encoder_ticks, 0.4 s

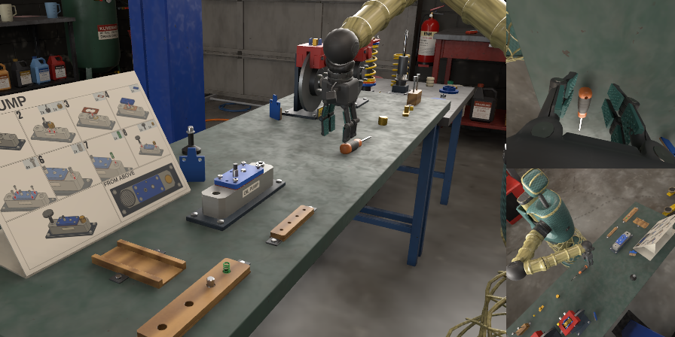R joints 129 40 53 124 106 78 2, 590 -171 81, 0 -20 -98, 94 -34 7, 55. Torso joints 468. Camera 326 1094 453, 35 -87 -36, -93 -38 0
3515,2509,2656,3463,3255,2939,2073,55,468

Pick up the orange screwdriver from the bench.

3529,2506,2601,3466,3256,3039,1974,55,468
